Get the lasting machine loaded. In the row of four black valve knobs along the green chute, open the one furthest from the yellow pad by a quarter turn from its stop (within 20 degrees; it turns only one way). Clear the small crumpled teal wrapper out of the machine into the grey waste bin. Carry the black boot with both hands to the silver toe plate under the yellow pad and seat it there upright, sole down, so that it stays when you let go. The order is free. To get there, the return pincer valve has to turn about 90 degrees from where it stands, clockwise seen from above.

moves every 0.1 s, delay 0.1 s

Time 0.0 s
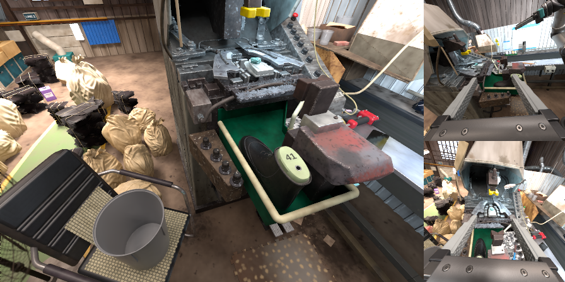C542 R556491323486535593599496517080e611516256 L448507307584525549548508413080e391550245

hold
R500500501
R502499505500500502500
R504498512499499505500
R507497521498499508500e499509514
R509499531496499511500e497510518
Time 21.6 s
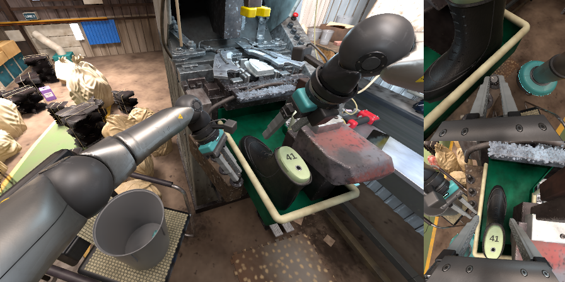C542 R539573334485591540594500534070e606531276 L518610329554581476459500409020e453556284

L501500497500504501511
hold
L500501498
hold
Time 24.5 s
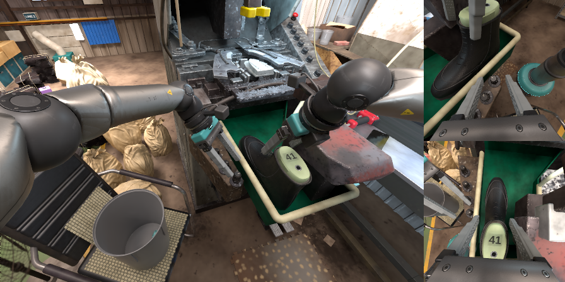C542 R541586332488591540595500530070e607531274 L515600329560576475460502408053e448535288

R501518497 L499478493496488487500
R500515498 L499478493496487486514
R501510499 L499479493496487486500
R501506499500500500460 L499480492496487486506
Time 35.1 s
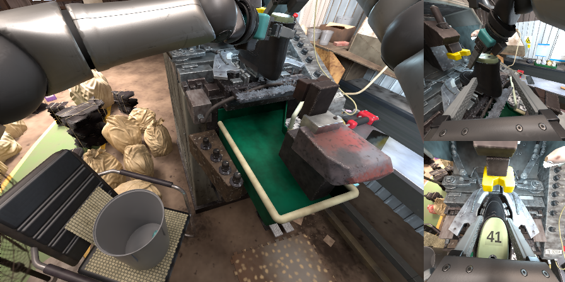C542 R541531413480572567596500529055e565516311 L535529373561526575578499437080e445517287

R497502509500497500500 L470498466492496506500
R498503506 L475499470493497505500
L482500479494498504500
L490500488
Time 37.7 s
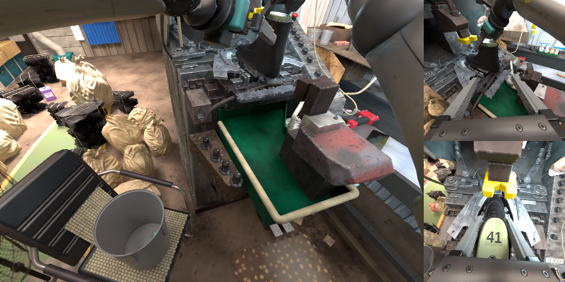C542 R540531416477572566594499533055e555512313 L520527356553541574582499443080e429508280

hold
hold
hold
hold
R500500499
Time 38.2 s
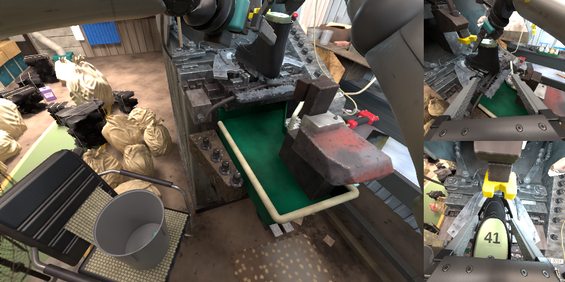C542 R540531416477571566594499533074e555512313 L520527356552541574582499443080e429508280

R502498497499500500500
R504493493499500501504
R504486489
R506481484500500500505
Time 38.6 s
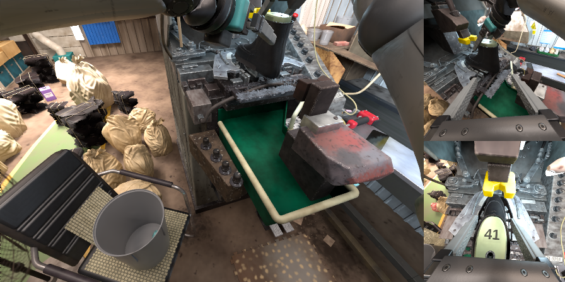C542 R541529414477572565594500533078e557512313 L520527356553541574582499443080e429508280

R507477481
R509476475498501499500
R512479469496503499500
R516484462494505499500
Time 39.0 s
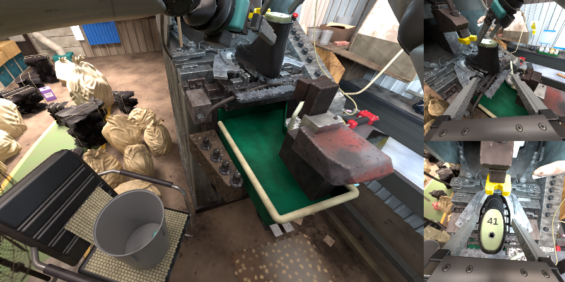C542 R544520405478573565595500532080e567511309 L520527356553541574582499443080e429508280

R519489455493506498500
R520492454492507498500
R518494458492507498500
R514495467494505499500
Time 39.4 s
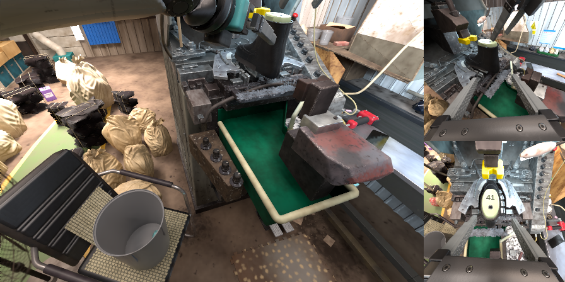C542 R552515387486580559598500522080e579510303 L520527356553541574582499443080e428508280

R509497478495503499500
R505498488
R501500495
hold
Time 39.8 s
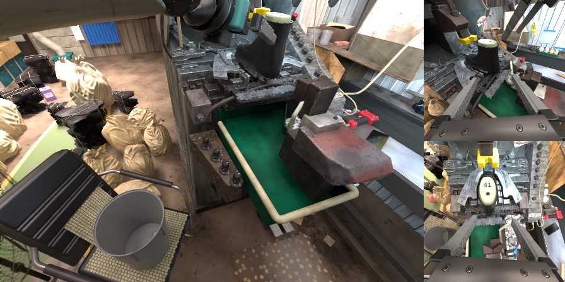C542 R556514378490583555598500518080e584510299 L520527356553541574582499443080e429508280

hold
hold
hold
hold
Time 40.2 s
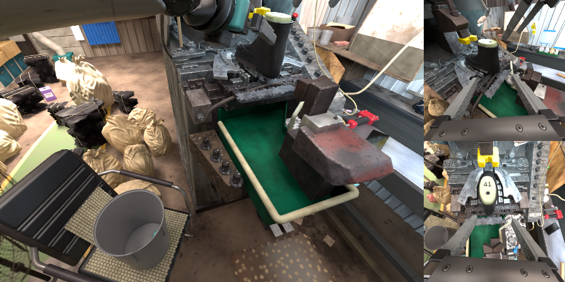C542 R556514378490583555598500518080e584510299 L520527356553541574582499443080e429508280

hold
hold
hold
hold
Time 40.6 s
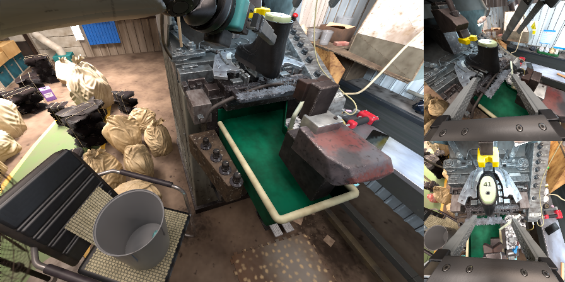C542 R556514378490583555598500518080e584510299 L520527356553541574582499443080e429508280

done
